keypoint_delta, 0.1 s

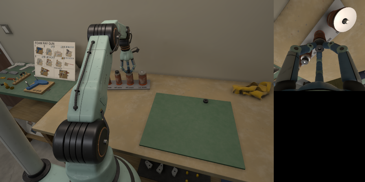R -106 539 921, 0 100 0, 9 0 -100, 21, tips 0 -18 146, 16 10 146, -17 9 147. Base. Camera 664, -6 62 78, 100 9 0

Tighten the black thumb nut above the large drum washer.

R500499500501500486499500514t500503499i496498498m505497498 B500500500
